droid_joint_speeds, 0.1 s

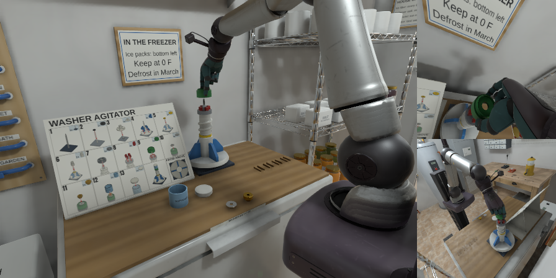R joints 5 22 -9 77 0 43 22, 654 -105 316, 9 15 -99, 86 -51 0, 35, tips 15 12 125, 15 79 126, 6 45 62, -11 42 56, -22 42 51. Torso joints 681. Base. Camera -32 487 432, 71 -63 -33, -67 -74 -4

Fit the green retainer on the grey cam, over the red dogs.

[-0.01, -0.02, 0.00, 0.19, 0.01, -0.22, 0.01, 0.79, 0.000, 0.000, 0.000, 0.000, 0.000, 0.000, 0.000, 0.000, 0.000, 0.000, 0.000, 0.000, 0.000, 0.000, 0.000, 0.000, 0.000, 0.000, 0.00]
